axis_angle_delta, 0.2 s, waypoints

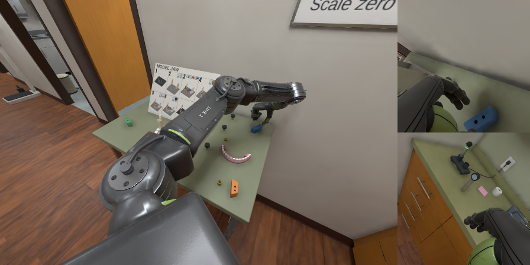R 440 -373 1156, 1 -1 -100, 87 -50 1, 96, tips 15 -12 123, 21 106 124, 4 106 125, -13 107 122, -28 104 102. L 629 419 932, 0 0 -100, -2 -100 0, 39, tips 15 -20 124, 23 -74 125, 6 -74 125, -10 -40 66, -21 -39 60. Base. Head 60 41. Camera 65 72 1358, 38 65 -66, 87 -50 0

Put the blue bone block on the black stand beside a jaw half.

right position: 0.0 0.0 0.0
left position: -0.1 0.0 -1.4; rotation: 0.06 0.11 0.99 0.5; gripper: 3.1; thumb: 0.0 -0.3 0.0; index: 0.0 0.2 0.0; middle: 0.0 0.3 0.0; ring: 0.0 0.0 0.1; little: 0.0 -0.1 0.0
base: 0.0 0.0 0.0
